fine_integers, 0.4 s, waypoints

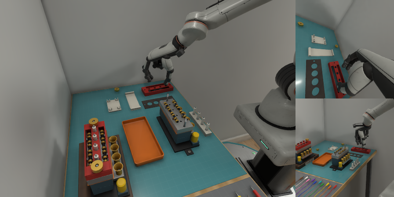R 552 -231 63, -4 -9 -100, 81 -58 2, 61, tips 21 26 176, 33 107 178, 9 109 178, -14 57 93, -30 55 84. Base. Camera 713 451 462, -13 -80 -59, -99 15 1
55242,-23139,6265,27432,14039,-1146,6123,2140,2561,17624,3335,10748,17764,872,10879,17754,-1405,5704,9324,-3042,5546,8406,0,0,0

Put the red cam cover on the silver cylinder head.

55242,-23139,6065,29551,9523,-725,6215,2140,2461,17624,3397,10837,17814,876,10838,17811,-1411,5635,9362,-2967,5541,8456,-22,-1,1
